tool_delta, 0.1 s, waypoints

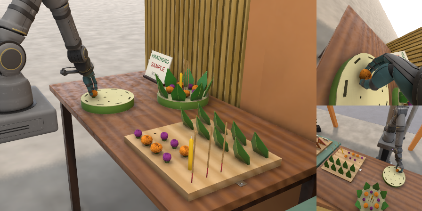R -280 470 1364, 17 99 -1, 5 0 100, 27, tips 13 19 104, 18 58 105, 3 59 105. Base. Camera 507, 0 36 93, 100 0 0

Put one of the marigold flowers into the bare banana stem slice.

R499501499500500500497t500501500i500498500m500499500 B500501500
